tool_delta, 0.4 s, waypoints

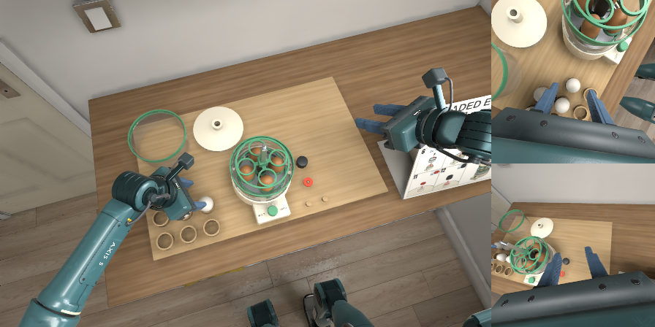R 254 524 307, -44 69 57, 79 0 61, 44. L -139 677 180, 32 92 21, 54 0 -84, 55. Base. Camera 1682, -2 93 36, 100 2 0

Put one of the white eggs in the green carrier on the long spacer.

R500503499500500499500 L486506560489486532500
